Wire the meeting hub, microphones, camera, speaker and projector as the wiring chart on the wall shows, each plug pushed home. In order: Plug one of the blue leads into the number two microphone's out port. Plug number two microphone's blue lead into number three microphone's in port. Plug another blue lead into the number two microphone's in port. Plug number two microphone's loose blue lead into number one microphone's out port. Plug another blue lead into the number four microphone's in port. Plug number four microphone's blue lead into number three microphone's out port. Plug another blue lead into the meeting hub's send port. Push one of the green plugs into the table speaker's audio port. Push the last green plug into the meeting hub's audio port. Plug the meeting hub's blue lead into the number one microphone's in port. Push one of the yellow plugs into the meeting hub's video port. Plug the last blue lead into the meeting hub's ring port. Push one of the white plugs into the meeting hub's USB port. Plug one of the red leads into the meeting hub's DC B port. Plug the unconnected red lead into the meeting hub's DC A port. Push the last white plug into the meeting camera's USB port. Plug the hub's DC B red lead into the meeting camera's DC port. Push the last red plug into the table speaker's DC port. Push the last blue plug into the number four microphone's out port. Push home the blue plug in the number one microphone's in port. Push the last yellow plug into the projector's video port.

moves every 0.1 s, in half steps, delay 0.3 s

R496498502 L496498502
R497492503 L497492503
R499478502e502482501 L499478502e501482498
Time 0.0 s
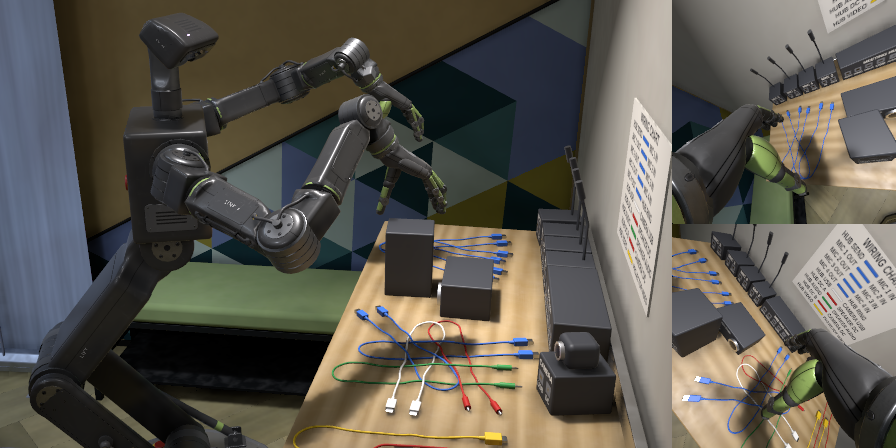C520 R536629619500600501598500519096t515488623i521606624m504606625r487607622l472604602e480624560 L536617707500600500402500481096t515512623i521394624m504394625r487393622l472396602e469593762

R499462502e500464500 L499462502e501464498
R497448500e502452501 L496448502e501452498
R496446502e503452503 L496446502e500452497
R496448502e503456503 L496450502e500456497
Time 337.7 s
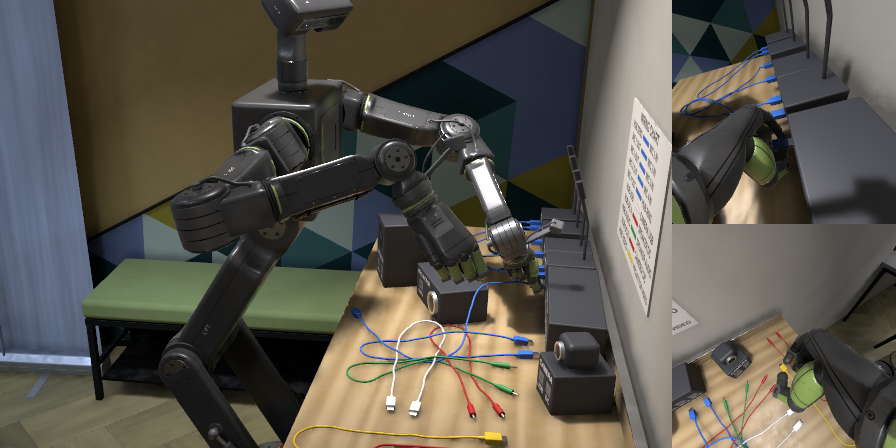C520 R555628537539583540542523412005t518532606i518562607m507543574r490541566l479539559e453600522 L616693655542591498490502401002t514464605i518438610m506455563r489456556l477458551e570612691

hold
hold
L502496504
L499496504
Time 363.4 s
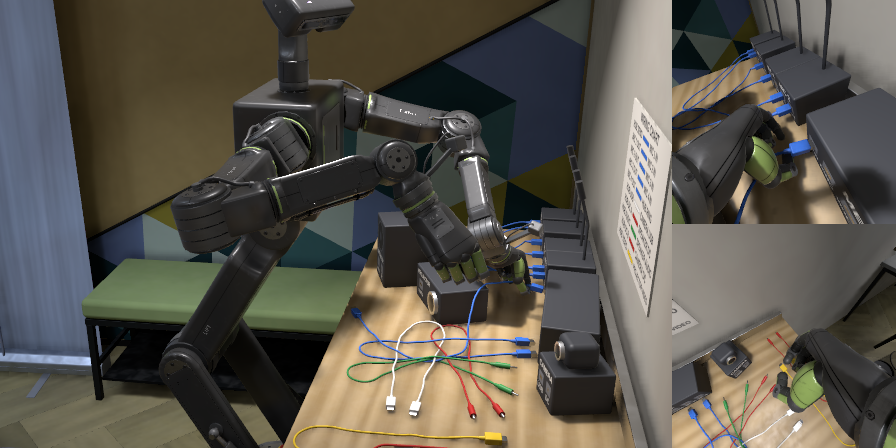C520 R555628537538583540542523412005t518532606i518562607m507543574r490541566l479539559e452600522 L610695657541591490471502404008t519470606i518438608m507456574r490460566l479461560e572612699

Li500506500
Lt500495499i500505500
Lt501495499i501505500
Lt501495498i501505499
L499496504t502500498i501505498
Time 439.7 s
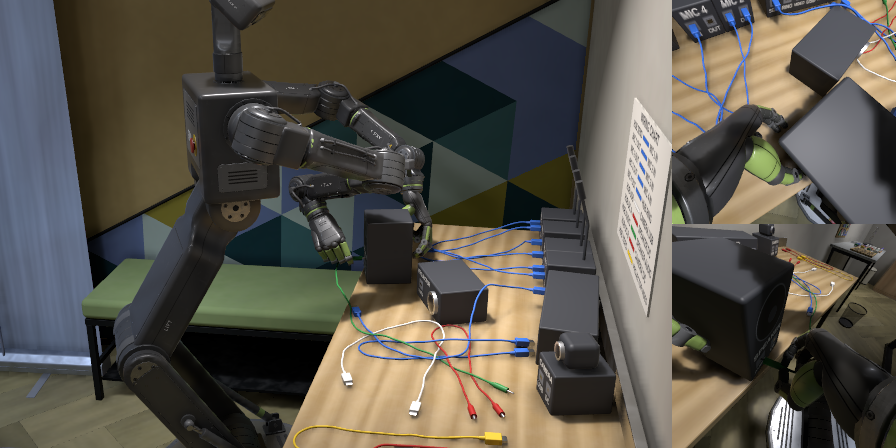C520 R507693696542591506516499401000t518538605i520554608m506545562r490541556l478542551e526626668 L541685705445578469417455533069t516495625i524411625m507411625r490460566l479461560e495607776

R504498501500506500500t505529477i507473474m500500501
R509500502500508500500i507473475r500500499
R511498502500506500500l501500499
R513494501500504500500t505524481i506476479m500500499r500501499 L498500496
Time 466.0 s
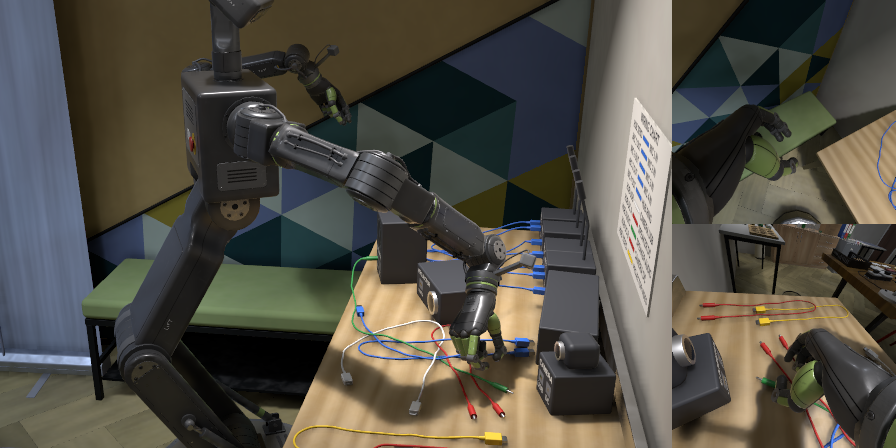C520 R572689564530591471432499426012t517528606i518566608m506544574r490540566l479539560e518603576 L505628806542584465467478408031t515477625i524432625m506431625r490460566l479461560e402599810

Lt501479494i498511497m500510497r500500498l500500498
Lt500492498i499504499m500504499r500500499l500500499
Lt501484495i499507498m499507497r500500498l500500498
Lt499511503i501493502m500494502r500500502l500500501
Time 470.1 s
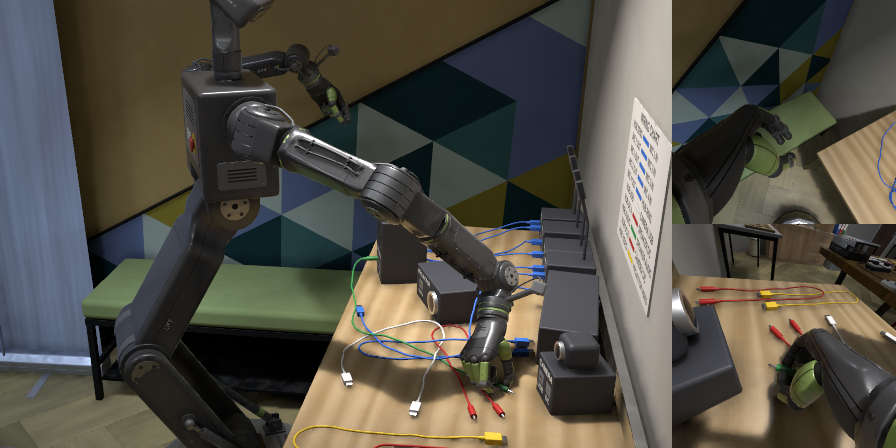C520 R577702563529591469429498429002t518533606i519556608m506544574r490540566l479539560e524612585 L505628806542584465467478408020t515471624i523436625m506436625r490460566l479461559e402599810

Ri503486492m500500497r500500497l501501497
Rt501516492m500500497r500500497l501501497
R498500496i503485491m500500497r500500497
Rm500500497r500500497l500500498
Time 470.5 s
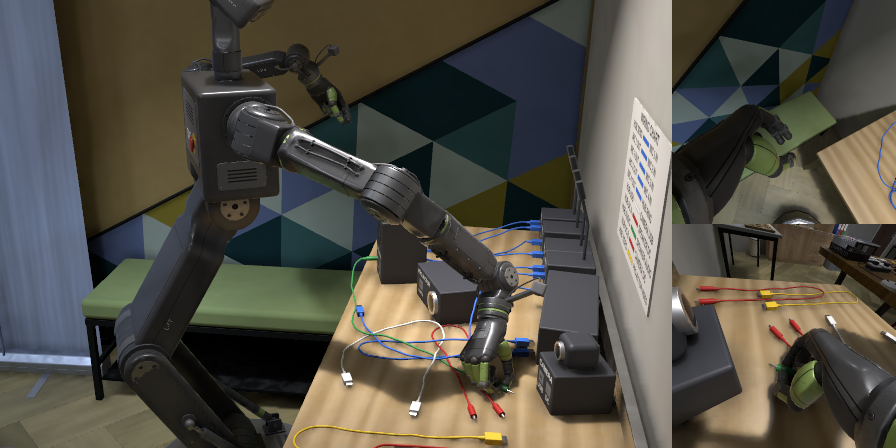C520 R577702563529591469429498429000t519535605i519555607m506544571r490540564l479539557e525612585 L505628806542584465467478408020t515471624i523436625m506436625r490460566l479461559e402599810

Rm500500497l500500498
Rt501516491m500500497r500501497l500500498
hold
Rm500500497l500501499
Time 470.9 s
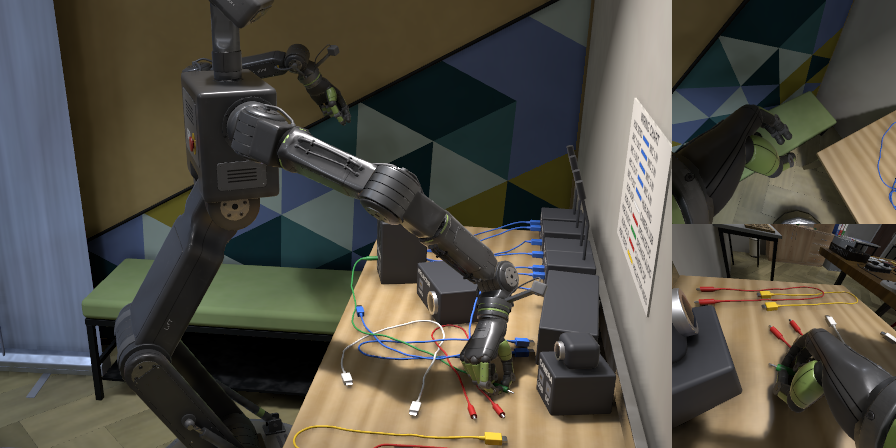C520 R577702563528591469429498429000t518535606i519555607m507544568r490540560l479540554e525612585 L505628806542584465467478408020t515471624i523436625m506436625r490460566l479461559e402599810

Rm500501498r499501499l500501499
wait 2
R500484500r500501499l500501499
R502462504500496500500
R508436518500488500500t501514492i503486491m500500499r500501499
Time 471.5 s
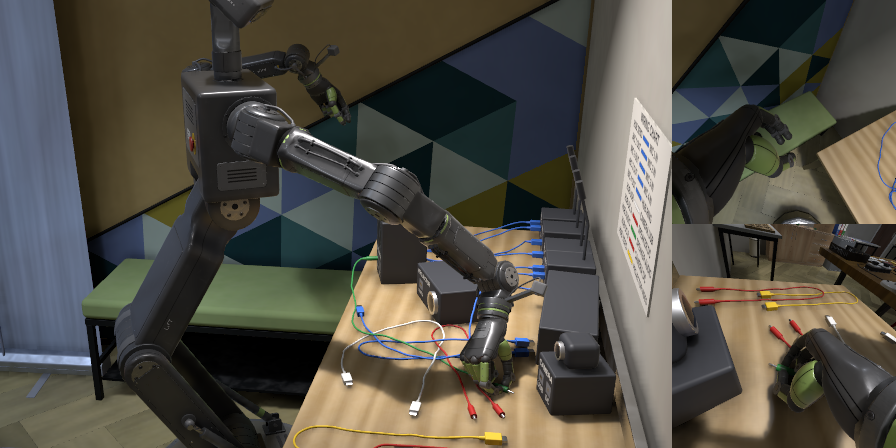C520 R577702563528591469429498429000t518535606i519555608m507545563r490542557l479541552e524612586 L505628806542584465467478408020t515471624i523436625m506436625r490460566l479461559e402599810

R517422533502482501500t501509495i502490494r500501499
R525418551503474503500t500507497i501493496
R529426567503466505500e504460498
R525448585505466507500t501509496i502491495e514470512
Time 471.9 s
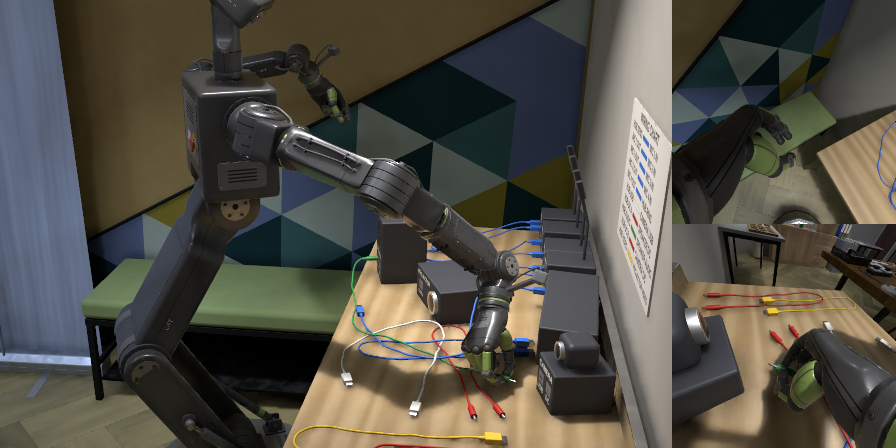C520 R578695565529591470432498427000t518535606i519555608m507545563r490542556l478542551e523608582 L505628806542584465467478408020t515471624i523436625m506436625r490460566l479461559e402599810

R518474598506470508500t501508496i502492496e520482525
R509502600506476508500t501507496i501493496 Le501500498
R503518603506480505500
R499528605502484501500
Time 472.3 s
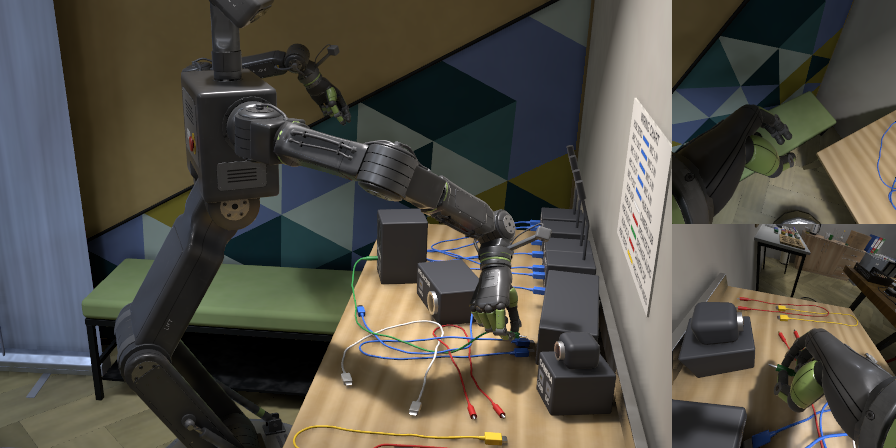C520 R584680579532592480450498413000t518535606i519555608m507545562r490543556l478542551e523599581 L505628806542584465467478408020t515471624i523436625m506436625r490460566l479461559e402599810

R503524603498486493500
R507536583495490488500
R513546559495496485500
R513544527
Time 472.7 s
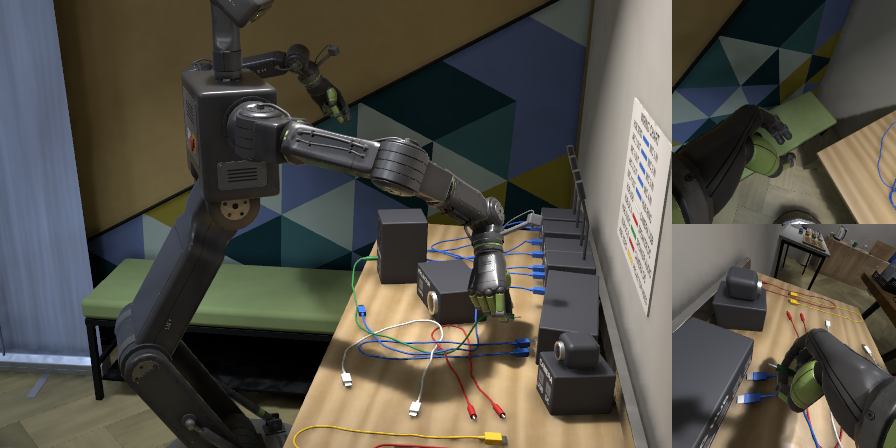C520 R586683602531594487464499407000t518535606i519555608m507545562r490543556l478542551e530601590 L505628806542584465467478408020t515471624i523436625m506436625r490460566l479461559e402599810

R508534507498500496500
R503518497
R500504497
hold
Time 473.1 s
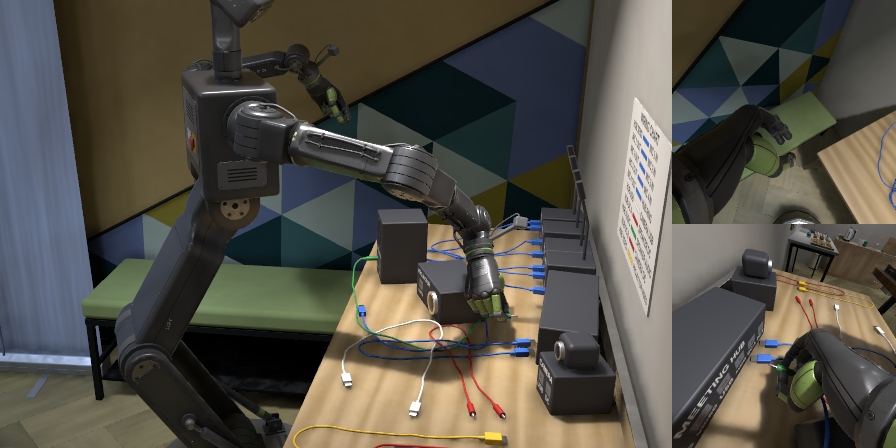C520 R589692615539591485468498405000t518535606i519555608m507545562r490543556l478542551e534607602 L505628806542584465467478408020t515471624i523436625m506436625r490460566l479461559e402599810

hold
hold
hold
R511496496
R524494494t502511494i502490494m500500501r500500501
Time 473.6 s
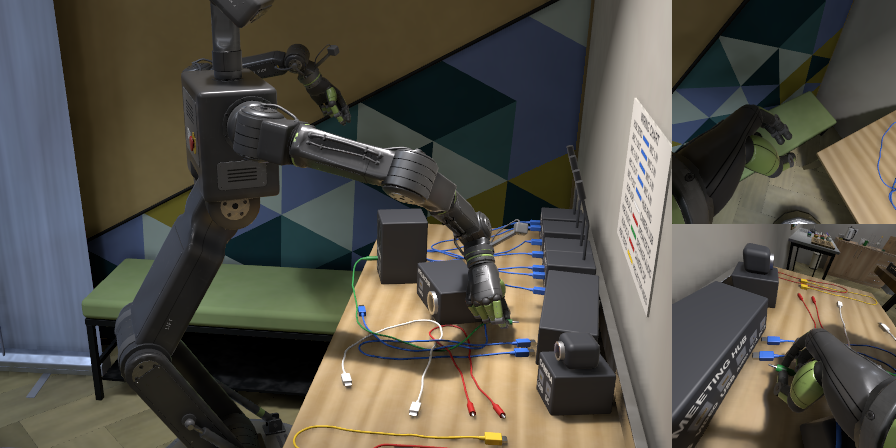C520 R589694615540590485468498405000t518535606i519555608m507545562r490543556l478542551e535609603 L505628806542584465467478408020t515471624i523436625m506436625r490460566l479461559e402599810

R529494494t502514492i503487492
R532496493t502515492i503486491
R529496491
R521496491r500500499
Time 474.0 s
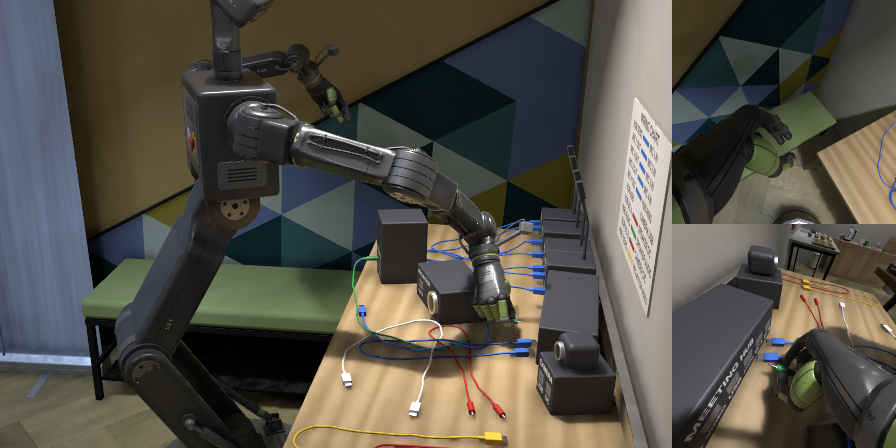C520 R593694614540591485468498405000t518535606i519555608m507545563r490543556l478542551e535609604 L505628806542584465467478408020t515471624i523436625m506436625r490460566l479461559e402599810

R510498495
hold
R498498499
hold
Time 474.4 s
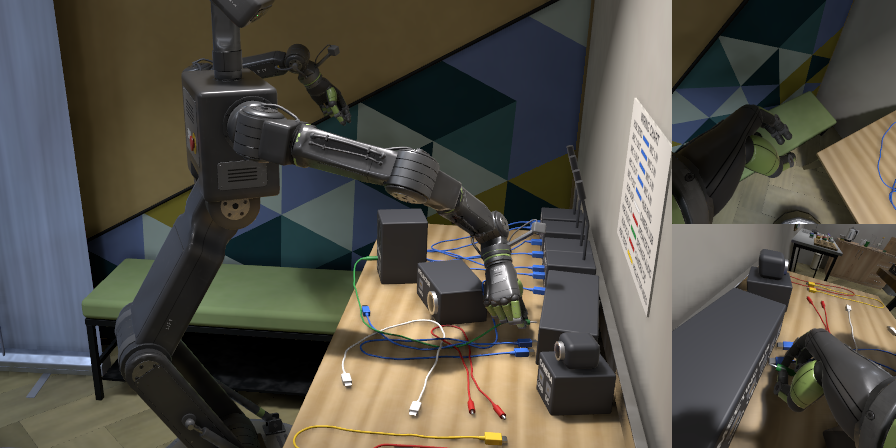C520 R598693613540591485468498405000t518535606i519555608m507545563r490543556l478542551e536610607 L505628806542584465467478408020t515471624i523436625m506436625r490460566l479461559e402599810

hold
R501500498
R504502498
R507502498
R505498497
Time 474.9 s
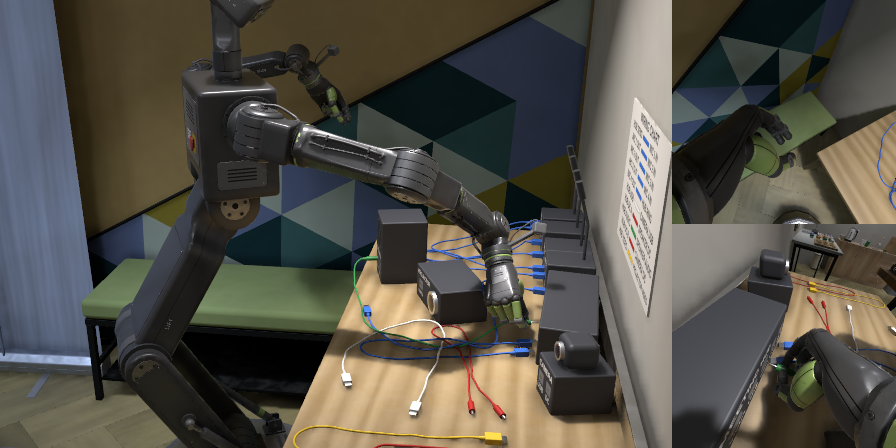C520 R598693613540591485468498405000t518535606i519555608m507545563r490543556l478542551e536610607 L505628806542584465467478408020t515471624i523436625m506436625r490460566l479461559e402599810

R505496497
R505496497
R505496497
R504496495t502516491i503484490
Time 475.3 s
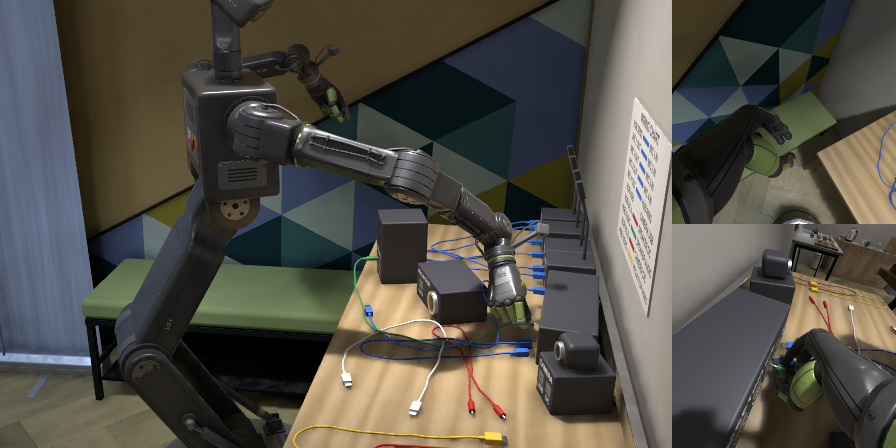C520 R600694613540591485468498405000t518535606i519555608m507545563r490543556l478542551e536611608 L505628806542584465467478408020t515471624i523436625m506436625r490460566l479461559e402599810

R504496495t503519488i504482487
Rt504522486i505479485
Rt504524483i505477482
R503496497500500500500t505527480i506475479
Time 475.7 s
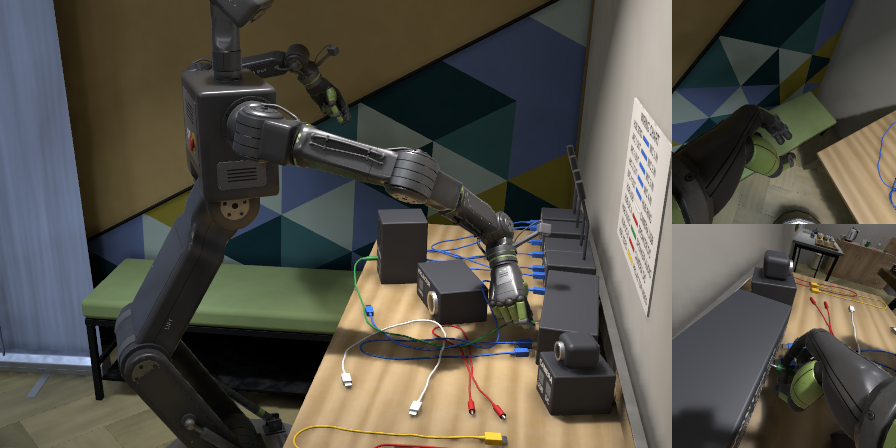C520 R601694612540591485468498405000t517536606i519555608m507545563r490543556l478542551e536611609 L505628806542584465467478408020t515471624i523436625m506436625r490460566l479461559e402599810

Rt505529477i507474476
hold
hold
hold
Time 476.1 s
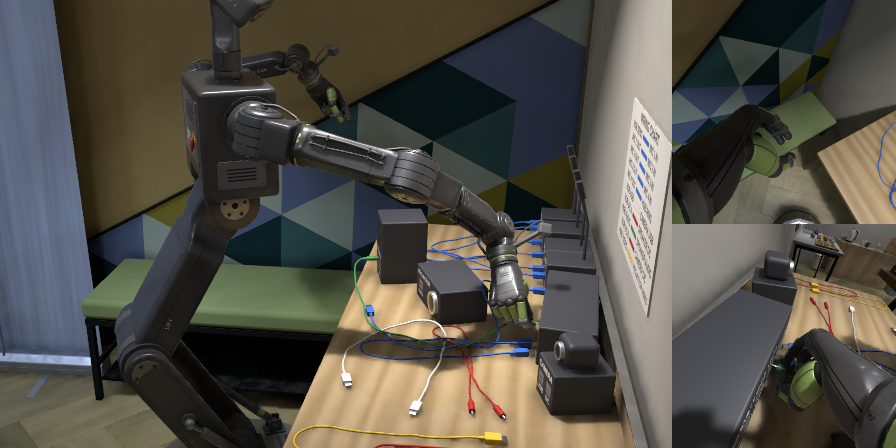C520 R601693612539591485468498405000t517536606i519555608m507545563r490543556l478542551e536611609 L505628806542584465467478408020t515471624i523436625m506436625r490460566l479461559e402599810

hold
R508496494
R515496492500498500500
R519494490500496500500
R518494489501494498500
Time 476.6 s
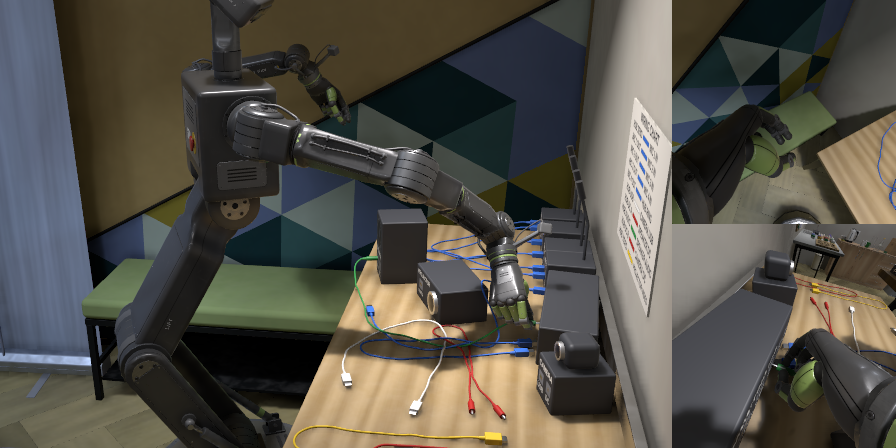C520 R601693613539591485469498405000t517537606i519555608m507545563r490543556l478542551e536611609 L505628806542584465467478408020t515471624i523436625m506436625r490460566l479461559e402599810

R520494486500494497500
R524496484500494497500
R524496484498494499500
R526496483498492499500
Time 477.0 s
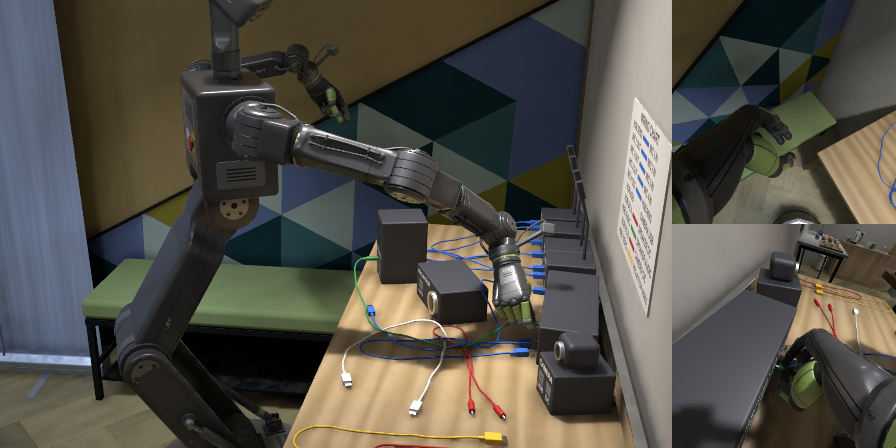C520 R603693612539591487472498404000t516537606i519556608m507545563r490543556l478542551e536611609 L504628807542584465467478408020t515471624i523436625m506436625r490460566l479461559e402599810

R526496483500492500500
R526496483501494498500
hold
Rt508526479m500500499
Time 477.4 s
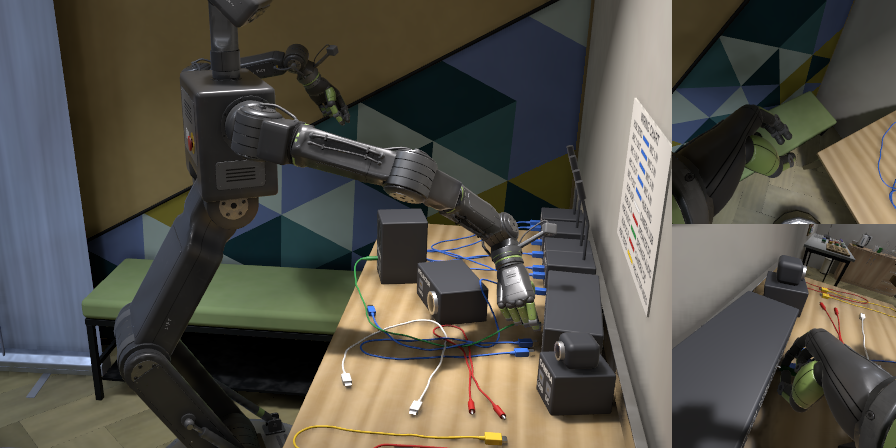C520 R605693610540591488476498403000t514538605i518556608m507545563r490543556l478542551e536611609 L504628806542584465467478408020t515471624i523436625m506436625r490460566l479461559e402599810

hold
hold
hold
R507496495500498500500
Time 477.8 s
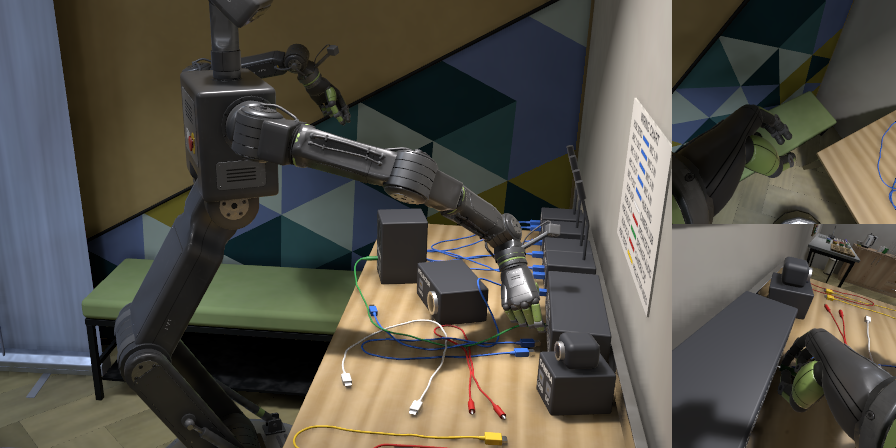C520 R607693609540591489478498402000t514538605i518556609m507545563r490543556l478542551e536611609 L504628806542584465467478408020t515471624i523436625m506436625r490460566l479461559e402599810

hold
hold
R510496498
R514496496
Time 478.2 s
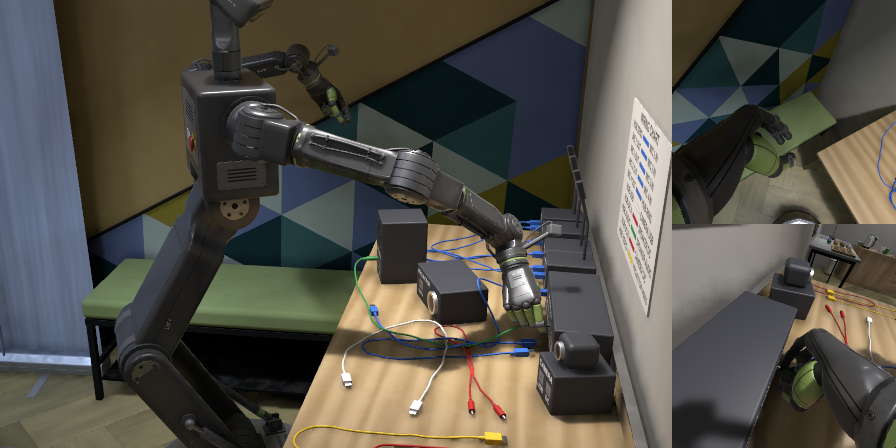C520 R607693609540591489479498402000t514538605i518556609m507545562r490543556l478542551e536611609 L505628806542584465467478408020t515471624i523436625m506436625r490460566l479461559e402599810

R515496495
hold
hold
hold
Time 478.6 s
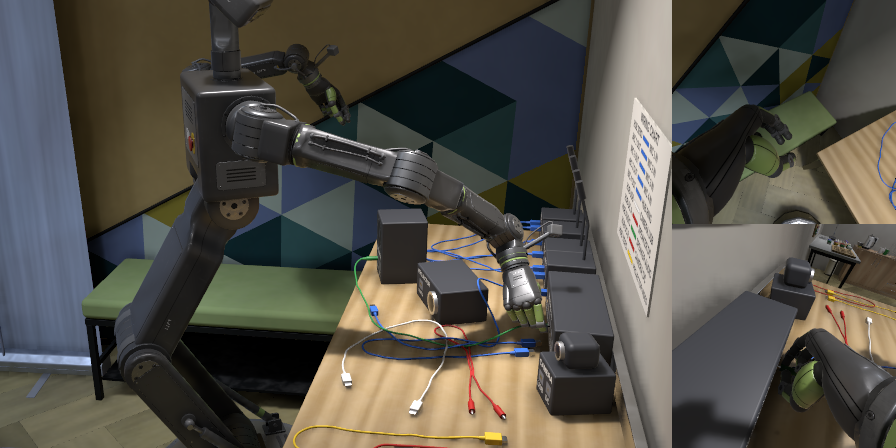C520 R607693609540591489479498402000t513538605i518556609m507545562r490543556l478542551e536611609 L504628806542584465467478408020t515471624i523436625m506436625r490460566l479461559e402599810

hold
R517492496500520497500t509528476i508470472
R518488497500538497500t509529475i508470471
R520488499500530497500
hold
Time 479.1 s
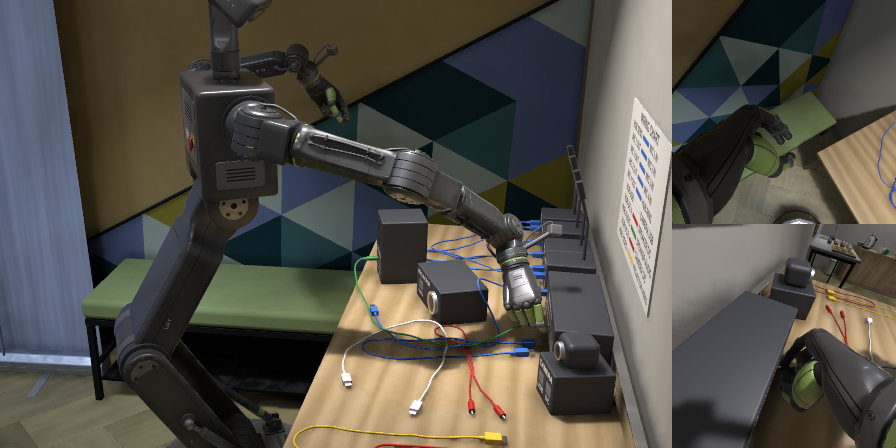C520 R607693609540591489477498403000t513538605i518556609m507545562r490543556l478542551e536612610 L504628806542584465467478408020t515471624i523436625m506436625r490460566l479461559e402599810

R515490495
R515490492t512528476i509467470
hold
hold
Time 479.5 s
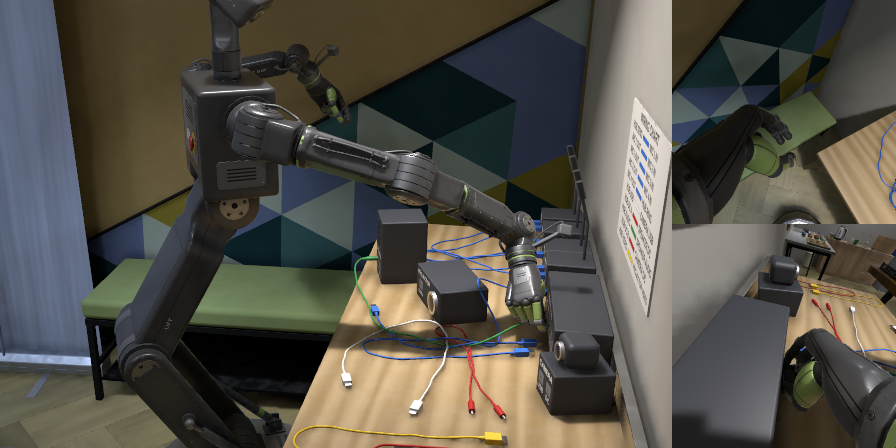C520 R608693609538591482461498408000t510540604i518558608m507545562r490543556l478542551e537615618 L505628806542584465467478408020t515471624i523436625m506436625r490460566l479461559e402599810

hold
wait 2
R511492494500492500500t512525479i508468473m500500501r500500501l500500501
R505494494500482500500t510514491i504480487m500499505r500499504
R501496496500480497500t507497500i501497497m500499509r500498508l501497505
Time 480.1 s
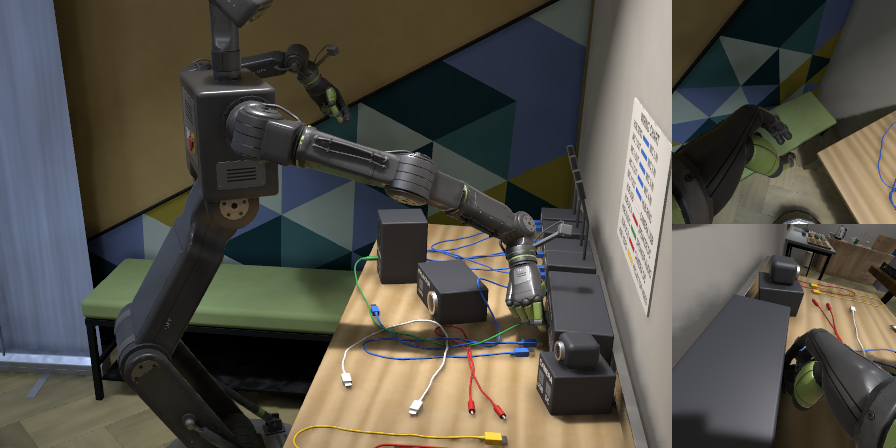C520 R609693609538591482461498408000t509541604i518559609m507545562r490543556l478542551e537615619 L504628806542584465467478408020t515471624i523436625m506436625r490460566l479461559e402599810

R500498497501482498500t506490503i499505499m500500508r500499506l501497508
R501498498500488500500t507490503i499506499m500500506r500499503
R497498500t505491502i499506500m500500502r500500502
R487498502500498500500t503496500i500502500m499500502r500500502
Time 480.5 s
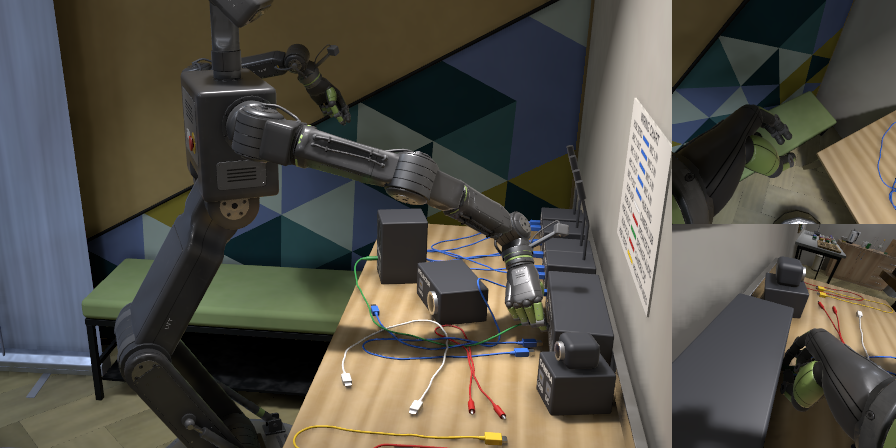C520 R608693609540591485470498405000t511539605i519558608m507544567r490542560l478541552e537613613 L505628806542584465467478408020t515471624i523436625m506436625r490460566l479461559e402599810

R480498501501496498500m499500502l500500501
R473500501500496500500t500501499m500500502r500500502
R473500501502496501500t499501499r500499501
R475500502502496501500t499501500
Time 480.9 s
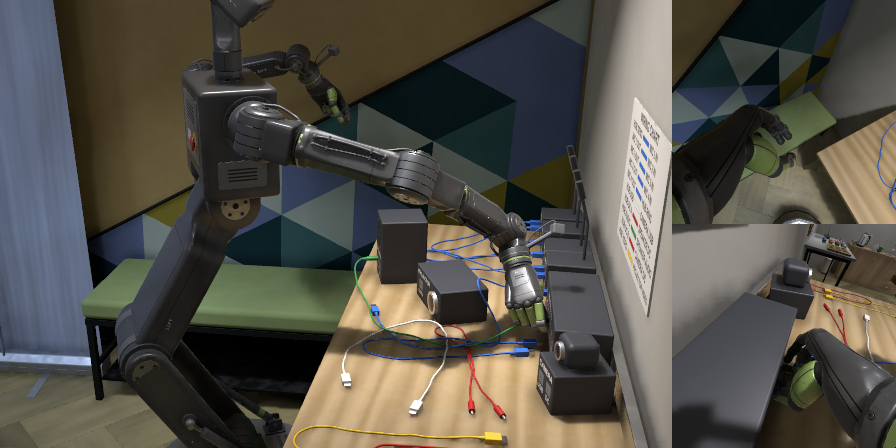C520 R608693610541591488475498403009t519529607i518564607m506544573r490541564l479539559e537612611 L505628806542584465468478408020t515471624i523436625m506436625r490460566l479461559e402599810

R479498500t499501500
R486498501500498500500
hold
hold
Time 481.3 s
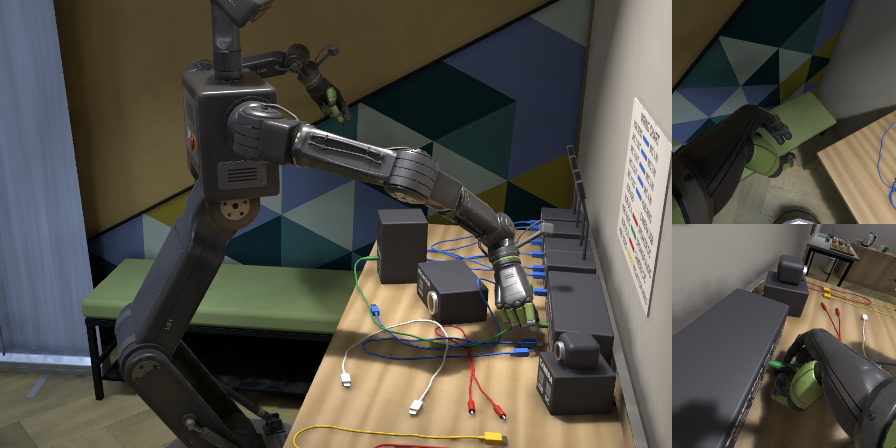C520 R603693610541591490478499402009t518530606i518564607m506544574r490540566l479539560e535610605 L505628806542584465467478408020t515471624i523436625m506436625r490460566l479461559e402599810

hold
hold
R498502499t500504500i500496500
R501504498
Rt500504500i500495500
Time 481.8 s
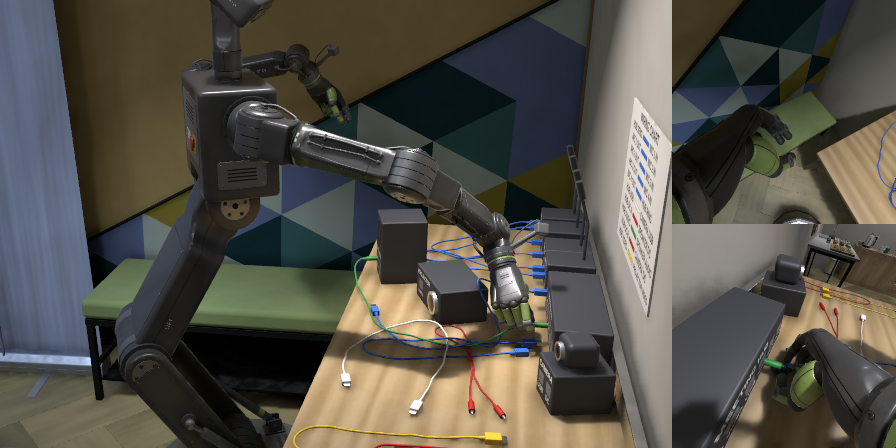C520 R601693611541591490479498402008t518531606i518564607m506544574r490540566l479539560e535609604 L505628806542584465467478408020t515471624i523436625m506436625r490460566l479461559e402599810

Ri501495500
Ri501495500
Rt500497500i500499500
Rt500502498i500496498m500500499r500500499l500500499
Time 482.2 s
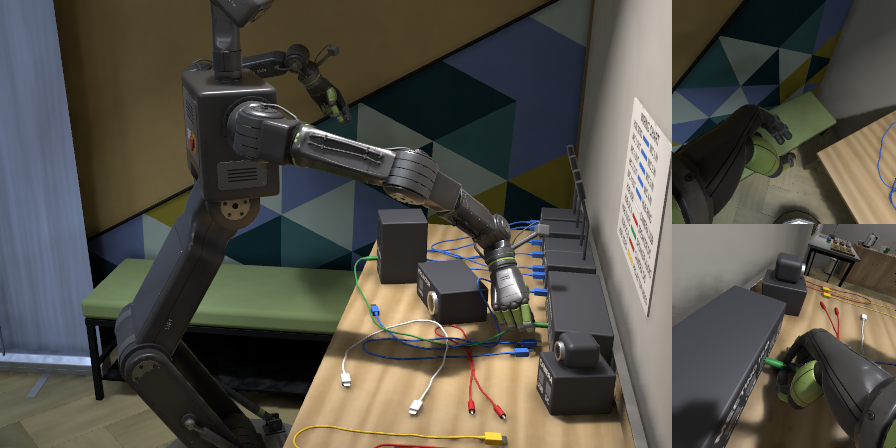C520 R602694611541591490479498402002t518535606i518559608m507544574r490540566l479539560e535610605 L505628806542584465467478408020t515471624i523436625m506436625r490460566l479461559e402599810

Rt501509495i502491494m500500497r500500497l501500497
Rt502516491i503485490
Rt502515492i503486491m500500497r500500497l501501497
Rt502515492i503485491m500500497r500500497l501501497
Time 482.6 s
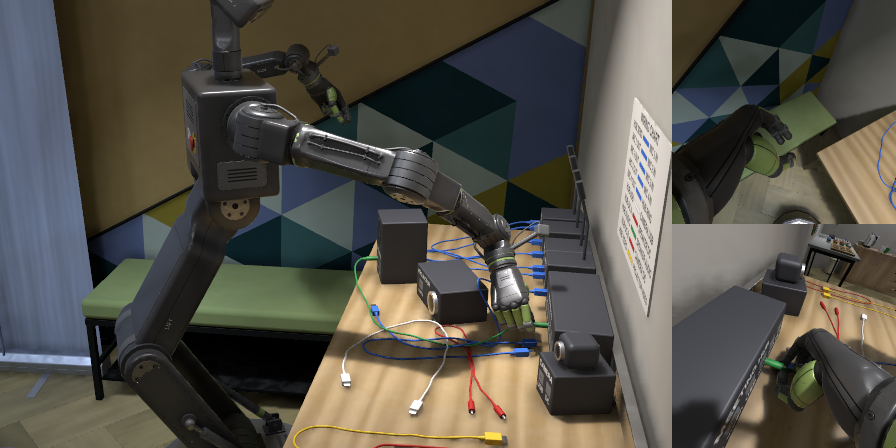C520 R601694610541591490479498402000t518535605i519556607m507544574r490540565l478539559e535610605 L505628806542584465467478408020t515471624i523436625m506436625r490460566l479461559e402599810

Rt502515491m500500497
Rt503519488i504482488m500500497r500500497l500500498
R504496498500504500500t505528478i507474478m500500497r500500497l500500498
R508496499500508500500t505529476i507473476m500500497l500500498
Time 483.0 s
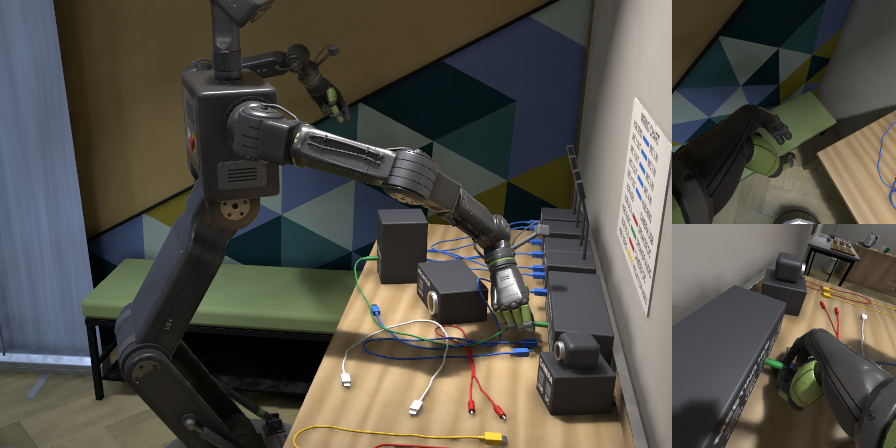C520 R601694610541591490479498402000t518538605i519554606m507544570r491540561l479540555e535610605 L505628806542584465467478408020t515471624i523436625m506436625r490460566l479461559e402599810

R511494499500510500500m500500497r499501498l500501498
R515492497500510497500t506527478m500500497
R519484493500510497500t506525479i507472475m500500497
R524480494500510497500t506525478m500501498r500501499l500501499
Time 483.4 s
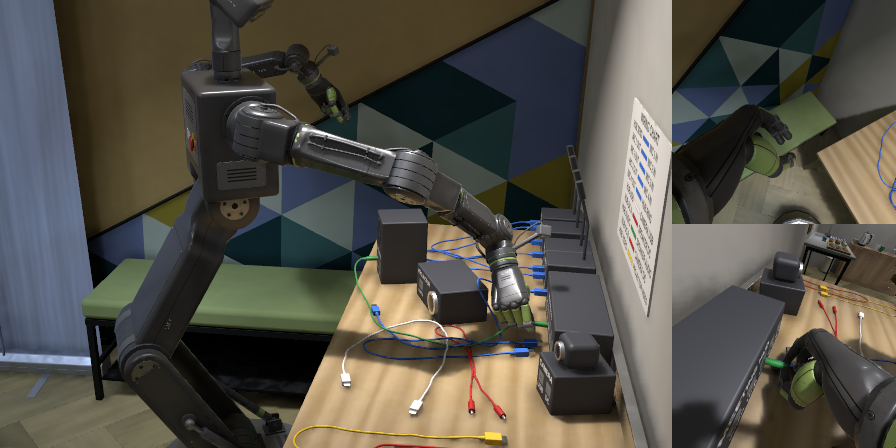C520 R602694611540591489475499403000t517543602i519554607m507544566r491540558l479540553e536610606 L504628806542584465467478408020t515471624i523436625m506436625r490460566l479461559e402599810

R526478494500508497500
R529478494500508497500t507525477i507472474r500501499
Rt509526476i508471472r500502499
Rt511525477i507476475
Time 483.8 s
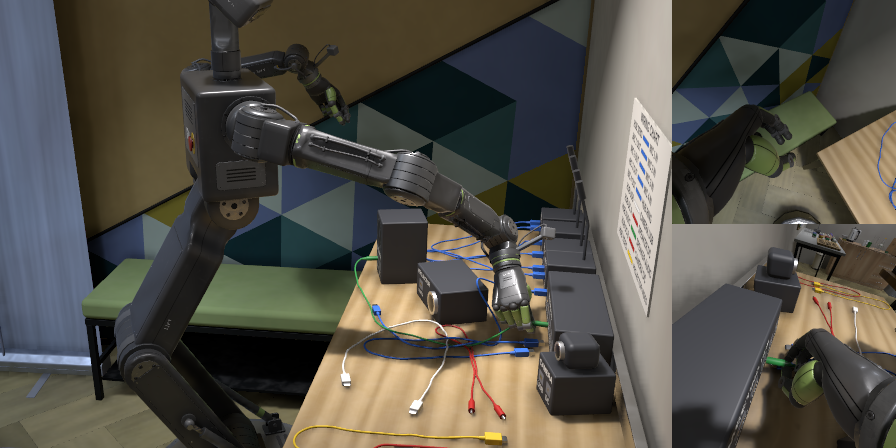C520 R602695611539591486468498405000t516545604i519552607m507545563r490541557l478541552e536613610 L504628806542584465467478408020t515471624i523436625m506436625r490460566l479461559e402599810

Rt512524478i506479478
Ri506479477
Rt513523477
Ri507478474
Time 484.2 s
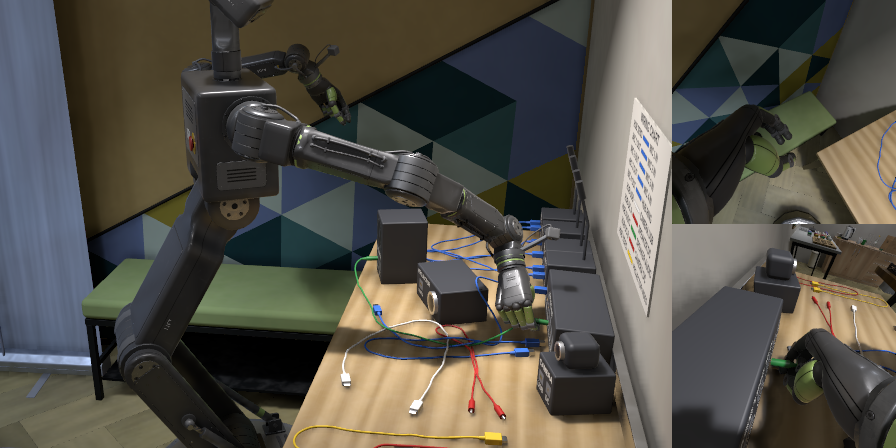C520 R604695610539591484465499406000t512552602i521543604m507546561r490543556l478541551e537613612 L505628806542584465467478408020t515471624i523436625m506436625r490460566l479461559e402599810

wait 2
R511486496500496500500t512519480i506480478m500500502r500500501
R507490498500494500500t508505492i502493491m500497504r500499502l500499501
R503494497500494500500t504487502i498512501m500499508r500499505l501498506
R498496499500494500500t502479504i497519503m500499511r500498505l500498505
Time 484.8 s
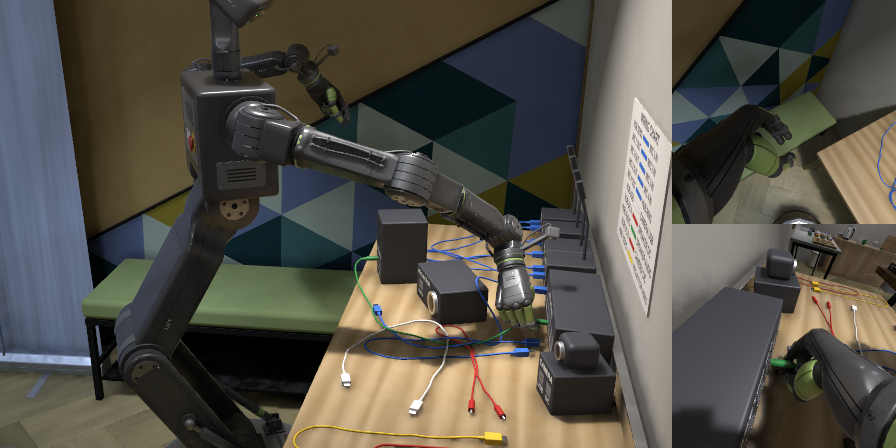C520 R604695610539591485466499406000t511553603i521544605m507546561r490543556l478541551e537613612 L504628806542584465467478408020t515471624i523436625m506436625r490460566l479461559e402599810

R500494497t506482504i497519502m500500511
Rt505488503i498516501m500500510r500500502l500500502
Rt504495501i499508500m499500507r500500502
R500500494500498500500t502498500i500503500m499501505l501500502
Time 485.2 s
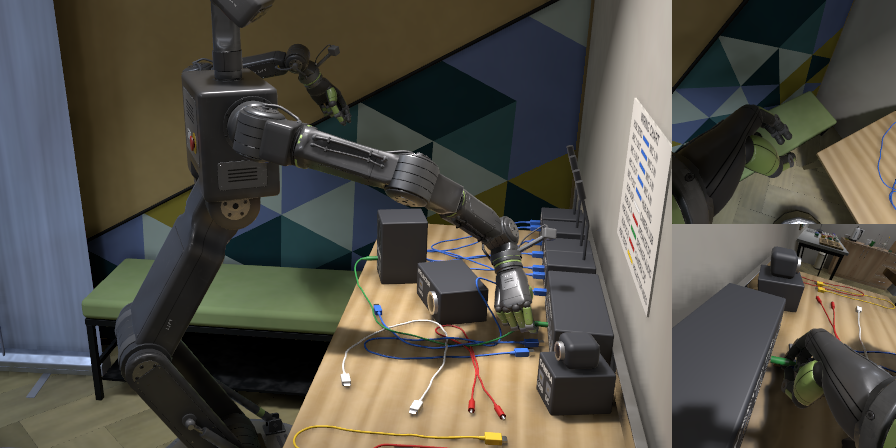C520 R603696611540591486470499405000t512539605i518557608m507544568r490541561l478539556e536613610 L505628806542584465468478408020t515471624i523436625m506436625r490460566l479461559e402599810

R497496495500494500500i500497500r500500502
R492490493499490502500i500495500r500500502l500500502e499480483
R490492494499488502500
R487496497502488501500r500499501l500500501
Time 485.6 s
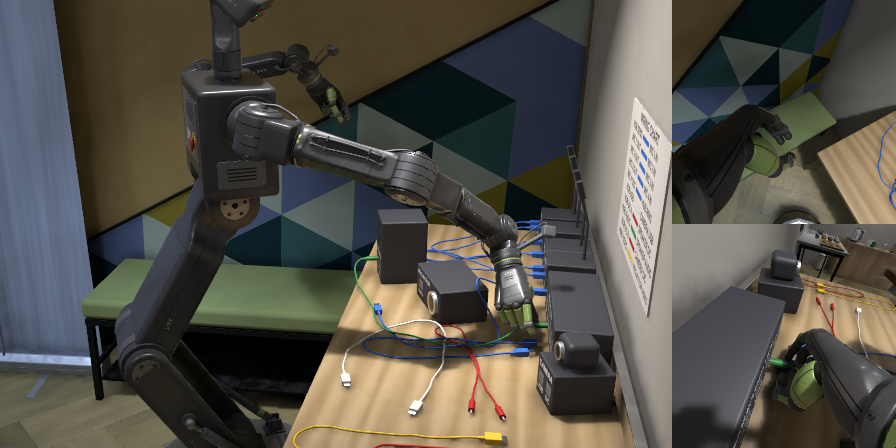C520 R603694611541590487471499404009t517531606i517568608m506543575r490541563l479539558e536612610 L505628806542584465467478408020t515471624i523436625m506436625r490460566l479461559e402599810

Rm500500499r500499501
Ri500499500m500500498
hold
Rm500500498
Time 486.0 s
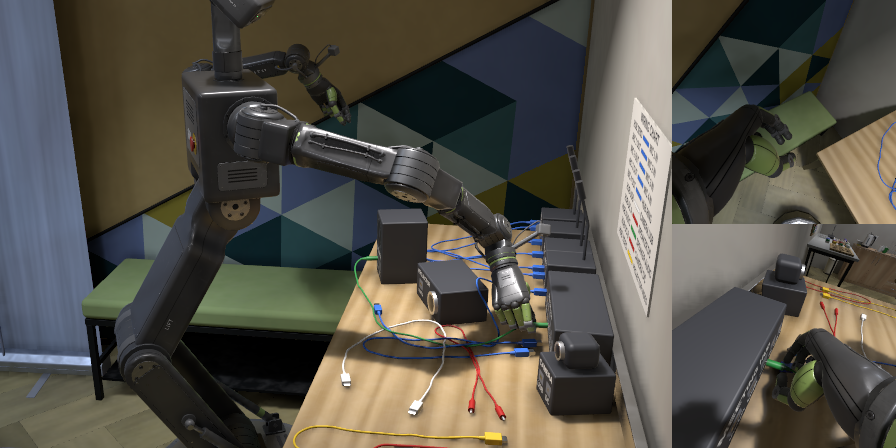C520 R602693610541591490479498402008t518531606i518564608m506544577r490541565l478539559e536609605 L505628806542584465467478408020t515471624i523436625m506436625r490460566l479461559e402599810

hold
hold
R496498499500504500500t500505500i501495500
R494498500500508500500
Ri501495500
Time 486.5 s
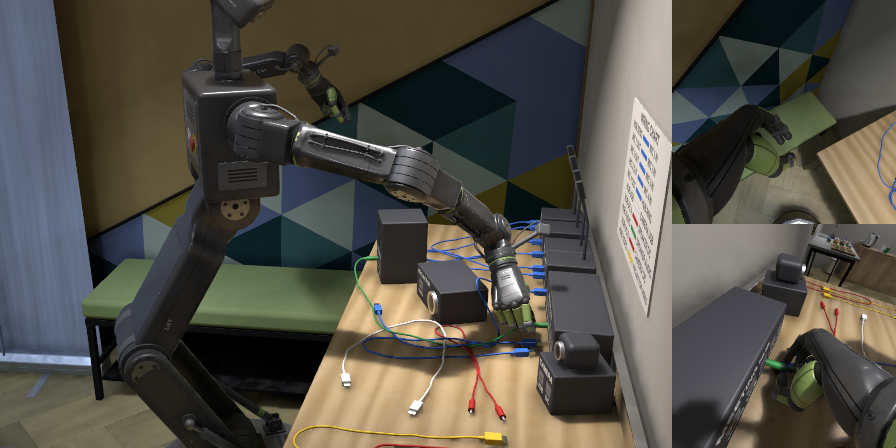C520 R602693611541591490479499402007t517531606i518563608m506544575r490540566l478539560e536609605 L505628806542584465467478408020t515471624i523436625m506436625r490460566l479461559e402599810

Ri500494500
Rt500501500i500499500
Rt500497500i500499499
Rt500502497i501495496m500500499r500500499l500500499
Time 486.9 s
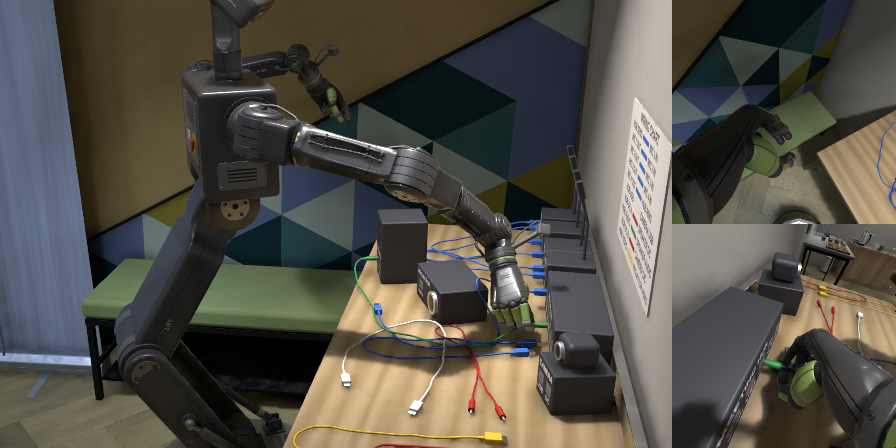C520 R601693611540591488476498403001t518535606i519559608m506544574r490540566l478539560e536609606 L505628806542584465467478408020t515471624i523436625m506436625r490460566l479461559e402599810

Rt501511493i502487492m500500497r500500497l501500497
Rt503518489i504482488
Rm500500497r500500497
Ri501483489m500500497r500500497l501500498
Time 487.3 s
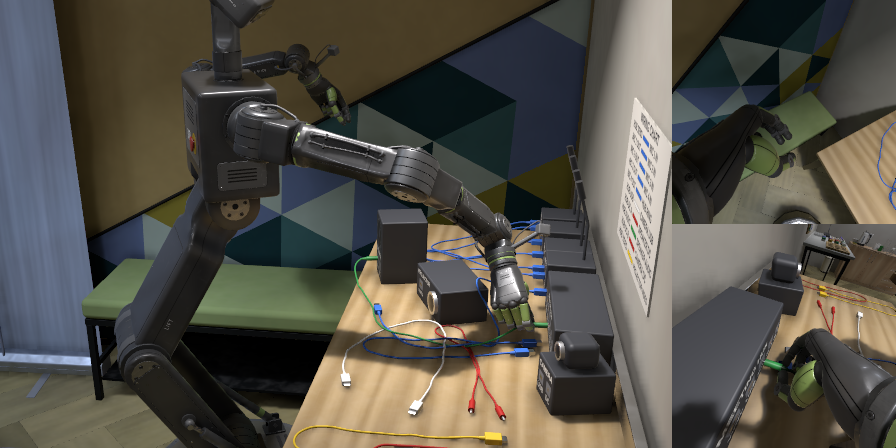C520 R601693611540591488476498403000t517535606i519556608m506544574r490540566l478539559e536609606 L505628806542584465467478408020t515471624i523436625m506436625r490460566l479461559e402599810

Rt502512494i502487493m500500497l501500498
Rt502511495i502488494m500500497r500500497l500500498
R504494498500504500500t503517490i504483488m500500497r500500497l500500498
R508494497500508500500t504522485i505478483m500500497l500500498
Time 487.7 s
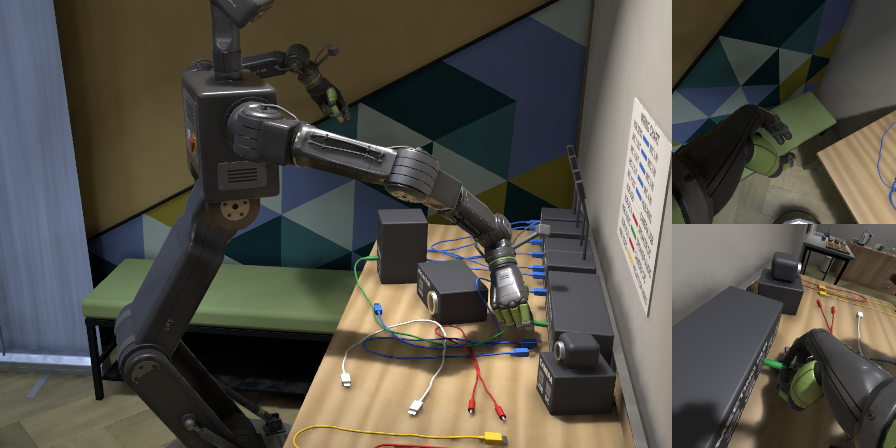C520 R601694611540591488476498403000t517538604i519553606m506544570r490540562l479539556e536609606 L505628806542584465467478408020t515471624i523436625m506436625r490460566l479461559e402599810

R511492496500508497500t505525482i506476480m500500497r499501498l500501498
R513492498500508497500t506527479i507474477m500500497
R513492498t507529476i507472473m500501498l500501499
Rm500501498r500501499l500501499
